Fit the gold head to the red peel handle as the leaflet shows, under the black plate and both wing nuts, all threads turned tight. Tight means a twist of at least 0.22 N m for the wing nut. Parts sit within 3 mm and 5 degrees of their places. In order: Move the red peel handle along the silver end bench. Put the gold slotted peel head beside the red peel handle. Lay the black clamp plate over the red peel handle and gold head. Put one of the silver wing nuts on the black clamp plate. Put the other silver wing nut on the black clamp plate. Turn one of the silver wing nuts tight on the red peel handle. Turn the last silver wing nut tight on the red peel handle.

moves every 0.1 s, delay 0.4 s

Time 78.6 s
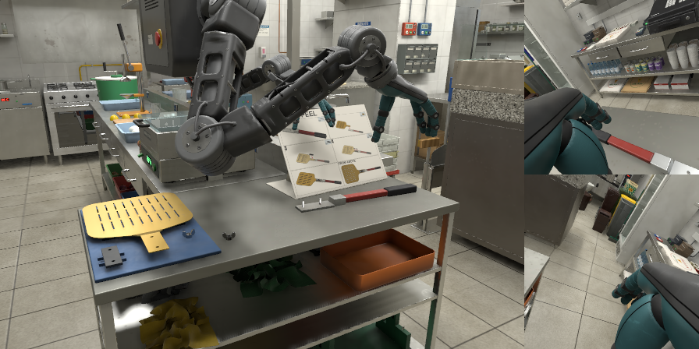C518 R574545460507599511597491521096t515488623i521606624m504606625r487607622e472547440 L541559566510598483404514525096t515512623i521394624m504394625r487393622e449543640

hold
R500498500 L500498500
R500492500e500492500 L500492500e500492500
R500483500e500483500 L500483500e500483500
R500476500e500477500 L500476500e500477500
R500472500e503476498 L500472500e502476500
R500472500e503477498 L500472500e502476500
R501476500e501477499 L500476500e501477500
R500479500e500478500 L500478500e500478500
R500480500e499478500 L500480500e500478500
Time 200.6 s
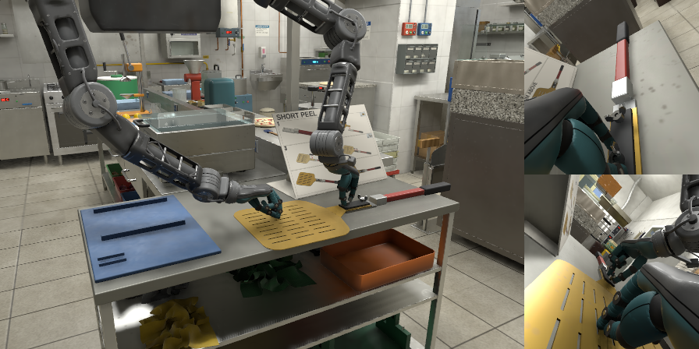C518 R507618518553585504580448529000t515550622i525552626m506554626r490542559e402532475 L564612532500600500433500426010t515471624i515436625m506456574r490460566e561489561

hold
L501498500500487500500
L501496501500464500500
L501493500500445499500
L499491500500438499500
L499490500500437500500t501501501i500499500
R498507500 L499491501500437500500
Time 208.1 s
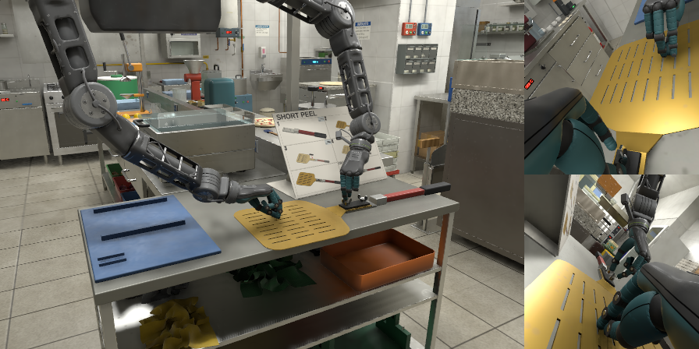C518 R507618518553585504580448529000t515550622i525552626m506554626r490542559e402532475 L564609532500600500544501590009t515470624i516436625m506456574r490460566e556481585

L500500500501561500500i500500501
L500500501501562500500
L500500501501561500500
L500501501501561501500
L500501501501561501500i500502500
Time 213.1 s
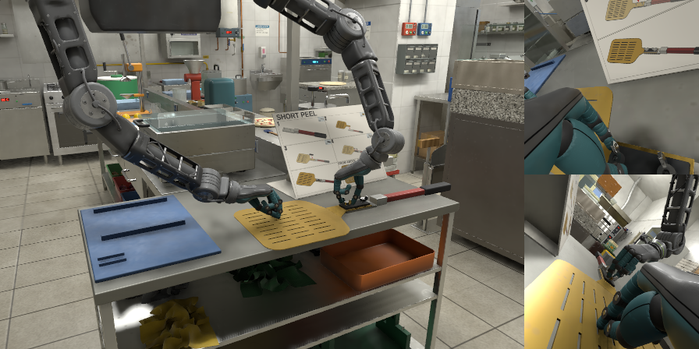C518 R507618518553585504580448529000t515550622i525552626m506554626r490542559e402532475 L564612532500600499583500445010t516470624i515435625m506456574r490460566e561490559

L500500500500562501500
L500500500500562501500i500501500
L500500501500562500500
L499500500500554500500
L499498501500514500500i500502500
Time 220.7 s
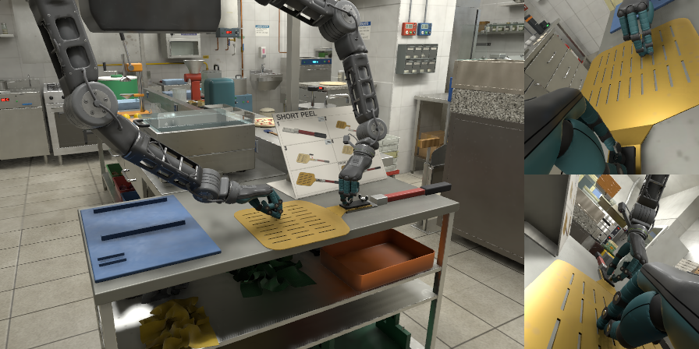C518 R507618518554584505580447529000t515550622i525552626m506554627r490542559e403531475 L564612532500600499571500570009t515470625i515436625m507456574r490460566e560483575

L500500500501559500500
L501500501501559501500t498499499
L501500501501558501500e503500473
L500500501501558500500
L500500501500559500500i500501500
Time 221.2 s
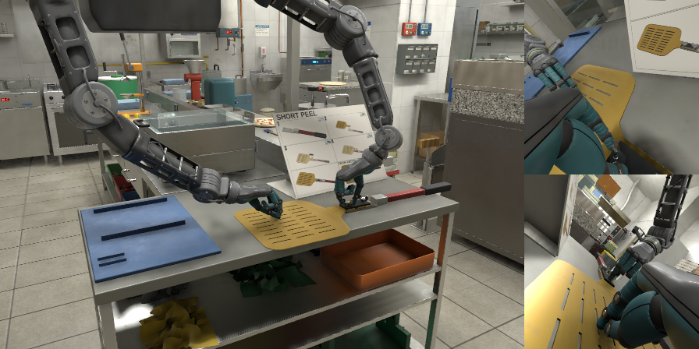C518 R507618518554584505580447529000t515551622i525552626m506554627r490542559e403531475 L564612532500600499598500478010t516471625i515436625m507456574r490460566e562488560

L500500501500559500500t499500500i500502500
L500500501501558500500
L500500500501558500500
L500500500500558500500
L501500500500558500500e501497504
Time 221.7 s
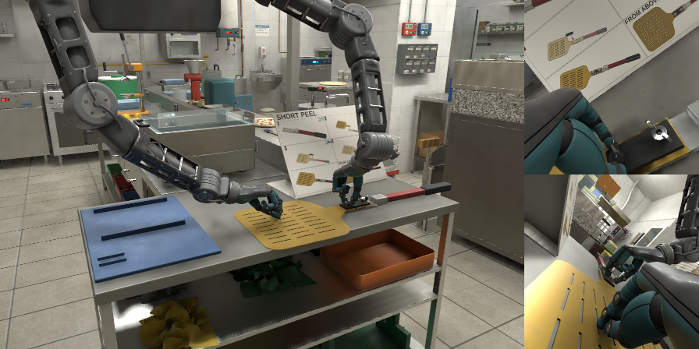C518 R507618518554584505580447529000t515551622i525552626m506554627r490542559e403531475 L564612532499600499532500405010t515470624i515435626m507456574r490460566e563487550

L500500500500550500500e500499512
L500498500500514499500t500499500
L500495501500473499500
L502492500500447499500
L500491501500439500500
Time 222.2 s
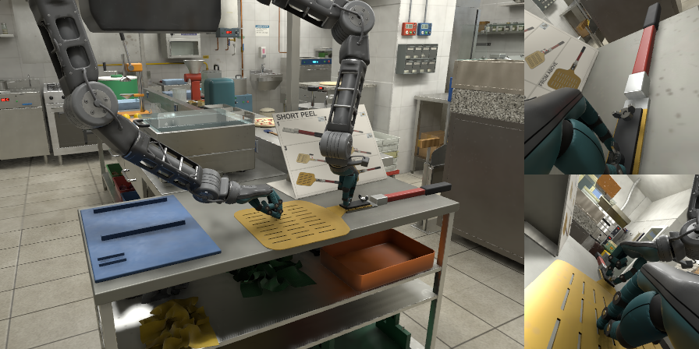C518 R507618518554584505580447529000t515551622i525552626m506554627r490542559e403531475 L564612532499600501439500421010t515471624i515436626m507456574r490460566e564485551

L499491501500437499500i500499500
L499491500500436499500
L500493500500436500500
L500495500499436500500
L500497500499436500500
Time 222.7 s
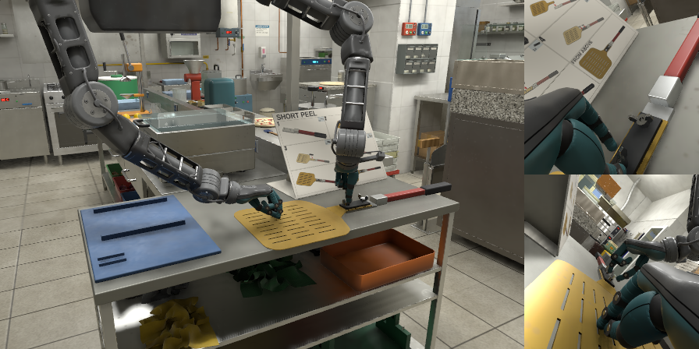C518 R507618518554584505580447529000t515551622i525552626m506554627r490542559e403531475 L564609532500600500511500401009t515470624i515437626m507456574r490460566e563486554

L500499501500436500500
L501500501500435500500
L500500501500435500500
L501500500499436499500
L501500500499436499500
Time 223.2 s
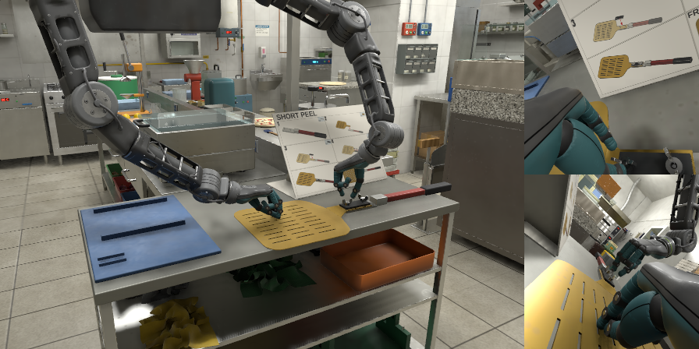C518 R507618518554584505580447529000t515551622i525552626m506554627r490542559e403531475 L564606532500600500594500465009t515470624i515436626m507456574r490460566e563485563

L501500501499438499500
L501500501499442500500
L501500501500457500500
L501500501500478500500
hold
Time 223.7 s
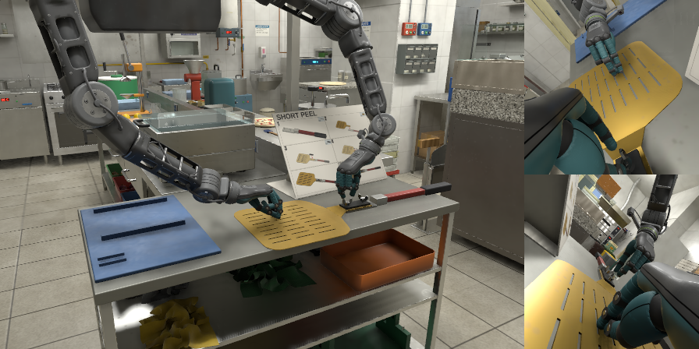C518 R507618518554584505580447529000t515551622i525552626m506554627r490542559e403531475 L564606532500600500574500567009t515470624i515436626m507456574r490460566e560479579

L500500500
hold
hold
hold
L499507501500498500500
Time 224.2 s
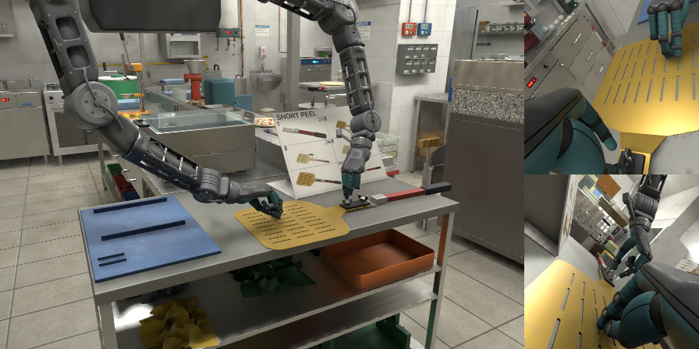C518 R507618518554584505580447529000t515551622i525552626m506554627r490542559e403531475 L565606532500600500543500590009t515470624i515436626m507456574r490460566e559477583

L498513502
L498516502500505500500
L500513500500516500500
L501508499500535500500e505513476
L500503499500550500500
L501499499500559500500
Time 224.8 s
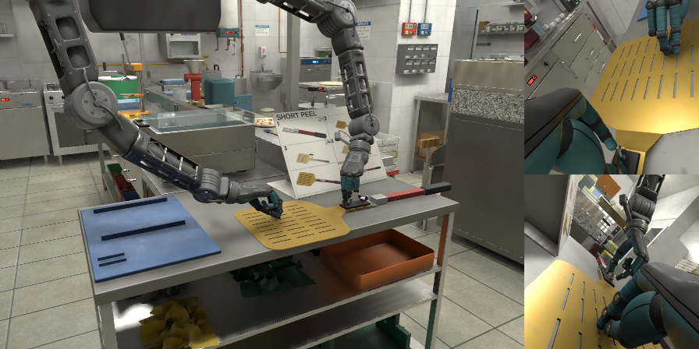C518 R507618518554584505580447529000t515551622i525552626m506554627r490542559e403531475 L564610533500600500544500590009t515470624i515436626m507456574r490460566e558480582

L500500501501561500500i500501500
L501500501501561500500t499500500
L501500500501561500500
L501499500501561500500
L500499500501561500500
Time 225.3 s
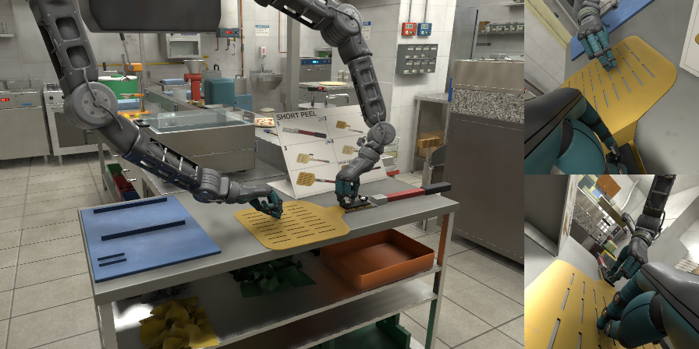C518 R507618518554584505580447529000t515551622i525552626m506554627r490542559e403531475 L564612532500600499596500529010t516470624i515435626m507456574r490460566e560487569

L500500501501561500500i500502499e504498475
L500500501501562500500
L500500500501562500500t498499500
L500500500501561501500
L500500500500561501500
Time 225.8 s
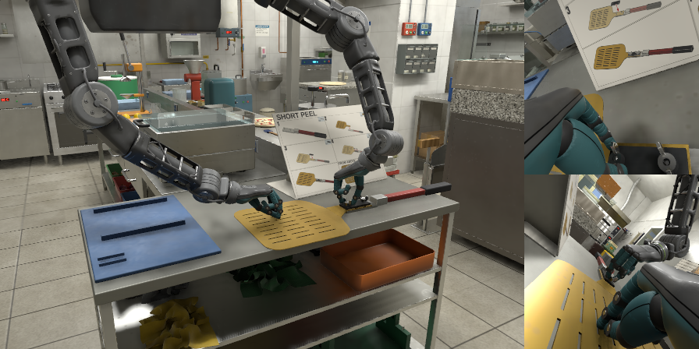C518 R507618518554584505580447529000t515551622i525552626m506554627r490542559e403531475 L564612532500600499580500440010t516471624i515435626m507456574r490460566e562489557

L499500500500561500500
L499500500500560500500
L498499500500552500500e501497508
L499497500500513500500
L499495502500469500500
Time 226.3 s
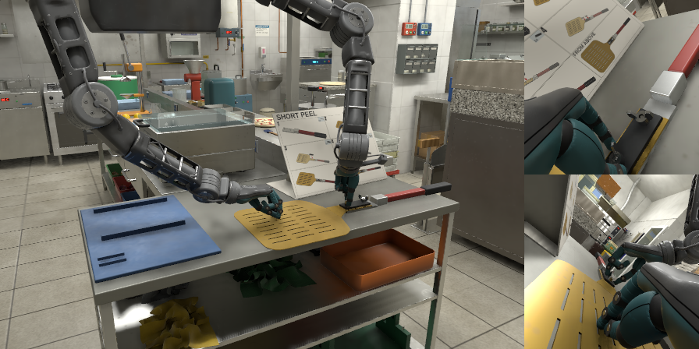C518 R507618518554584505580447529000t515551622i525552626m506554627r490542559e403532475 L564612532499600500485500401010t515471625i515436625m507456574r490460566e563487550

L500492500500442499500
L499491502500436500500t501500500i500499500
L498491501500435500500
L499492501500435500500
L499494501500436500500
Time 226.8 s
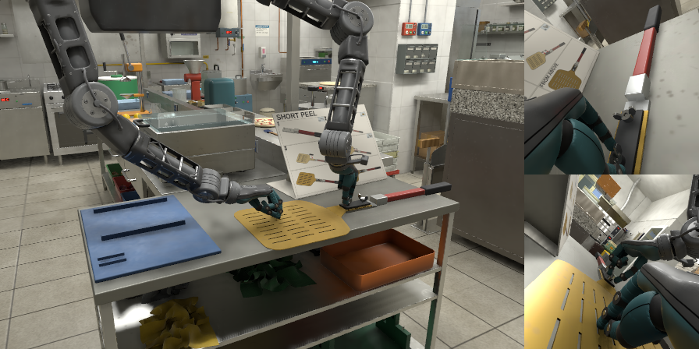C518 R507618518554584505580447529000t515551622i525553626m506554627r490542559e403531475 L564610532500600500473500404009t514470625i515437625m507456574r490460566e563486552

L499496501500436500500
L500498501500436500500
L500499500499435500500e498494524
L500500501499435500500
L500500501499435499500
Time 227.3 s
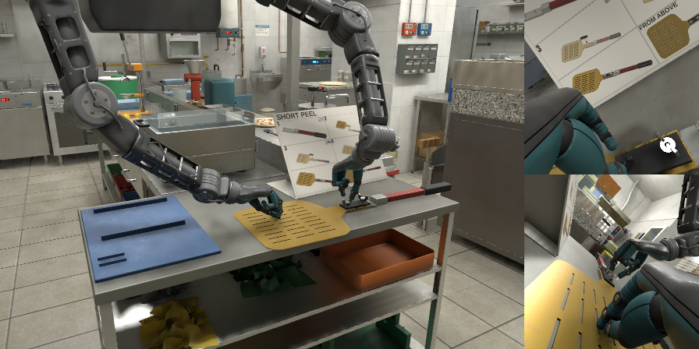C518 R507618518554584505580447529000t515551622i525553626m506554627r490542559e403531475 L564607532500600500574500433009t515470625i515436625m507456574r490460566e563485559

L500500501500436499500
L501499501500436500500
L501500500499439500500
L501500501499445499500
L501500502500463499500
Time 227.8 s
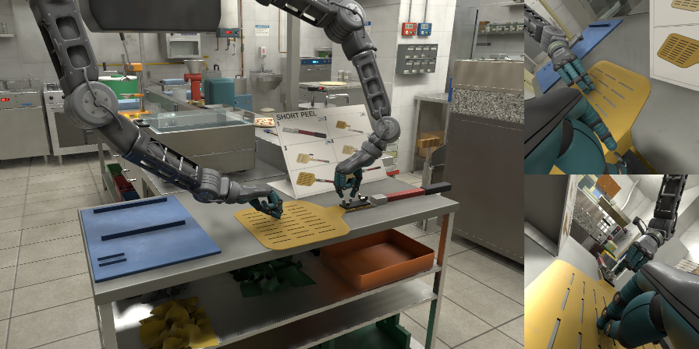C518 R507618518554584505580447529000t515551622i525552626m506554627r490542559e403531475 L564607532500600500593499536009t515470625i515436625m507456574r490460566e561481573

hold
hold
hold
hold
hold
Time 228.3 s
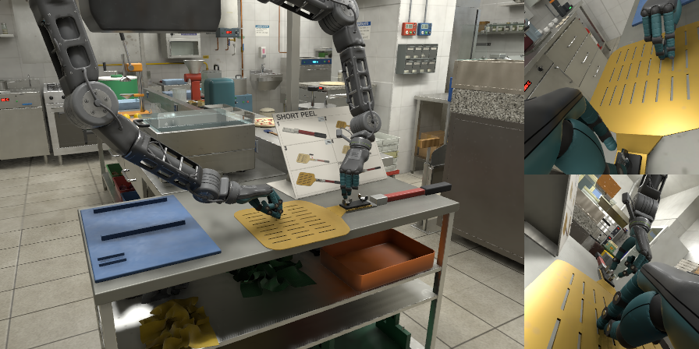C518 R507618518554584505580447529000t515551622i525553626m506554627r490542559e403531475 L564607533500600501543499590009t515470625i515436625m507456574r490460566e559476583

L500506500500497500500
L500512500500496500500
R497510499 L499515500500503501500
L500513500500516500500
L500508499499535500500
L500503499500550500500
L501500500500558500500
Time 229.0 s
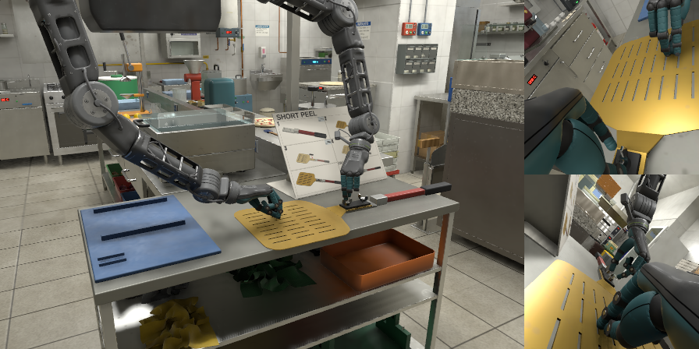C518 R507618518554584505580447529000t515551622i525553626m506554627r490542559e403531475 L564610533500600500541500591009t515470625i515436625m507456574r490460566e558480582

L501500500501560500500e507510463
L500500501501561501500
L501499500501561500500t498500500i500501501
L500500501501561500500
L500500500501561500500
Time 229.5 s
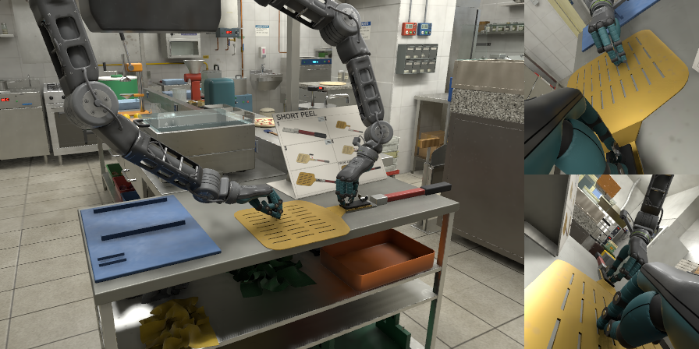C518 R507618518554584505580447529000t515551622i525553626m506554627r490542559e403531475 L564612532500600499591500541010t516471625i515436625m507456574r490460566e560487569

L500500500501561500500t498499499
L500500500501561500500
L500500500501561500500i500502499e503495482
L500500500501561501500
L500500500500560501500
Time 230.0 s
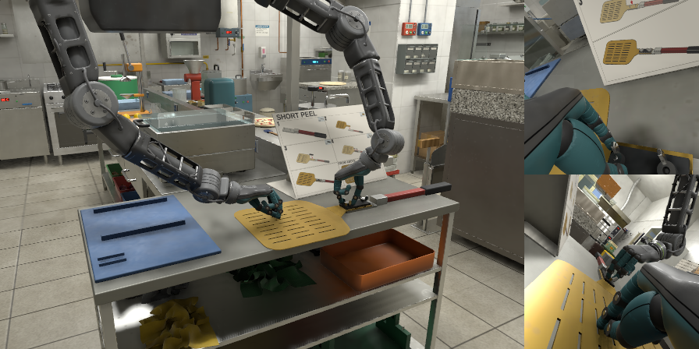C518 R507618518554584505580447529000t515551622i525553626m506554627r490542559e403531475 L564612532500600500581500441010t516471625i515435626m507456574r490460566e562488555

L499500501500560501500
L499500501500560500500t499499500e501498506
L499499500500553500500i500501499
L499497501500512500500
L500494500500468499500
